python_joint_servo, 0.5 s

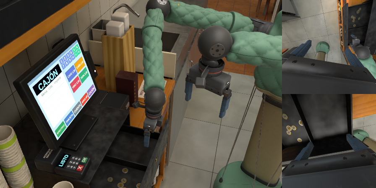R joints -65 139 50 94 -77 68 -69, 851 -303 128, 3 -7 -100, -91 -40 0, 110. L joints 116 12 -99 63 -66 99 -130, 911 -37 481, 0 0 -100, 0 -100 0, 110. Torso joints 887. Camera 1538 277 1035, -59 -54 -60, -67 74 -1
right.servo_j([-1.137, 2.428, 0.871, 1.648, -1.336, 1.186, -1.202])
right.gripper.move(0.110)
left.servo_j([2.030, 0.218, -1.729, 1.101, -1.154, 1.720, -2.262])
left.gripper.move(0.110)
torso.move(0.887)

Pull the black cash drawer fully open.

right.servo_j([-1.125, 2.482, 0.853, 1.725, -1.325, 1.131, -1.097])
left.servo_j([2.032, 0.220, -1.728, 1.105, -1.153, 1.720, -2.259])
torso.move(0.886)
